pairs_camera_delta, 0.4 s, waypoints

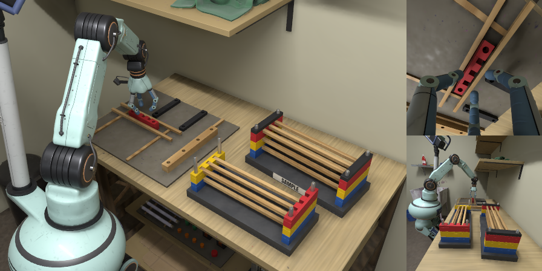R -238 -110 1705, 4 79 61, 63 -50 59, 47, tips 0 -31 147, 27 16 146, -27 16 147. Base. Camera 1033, -4 -79 -61

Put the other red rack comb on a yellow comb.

position x=+2 y=+30 z=+22 grip=+1 thumb thumb_x=+0 thumb_y=+0 thumb_z=+0 index index_x=+0 index_y=+0 index_z=+0 middle middle_x=+1 middle_y=-1 middle_z=+0 | base forward=+0 left=+0 turn_left=+0.0
